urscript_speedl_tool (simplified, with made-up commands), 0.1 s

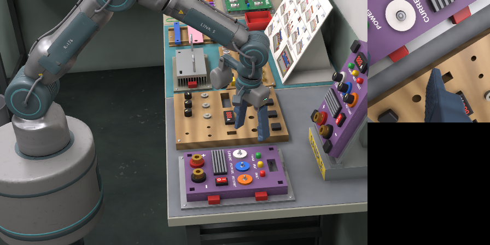R 94 943 1437, -15 98 13, -70 -19 69, 71. Base. Camera 1827, -4 54 84, 100 7 0

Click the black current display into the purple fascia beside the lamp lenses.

speedl(in_tool([-0.100, 0.201, 0.057, 0.16, -0.18, 1.06]), a=5)
rq_move(54)
set_base([0.000, 0.000, 0.00])
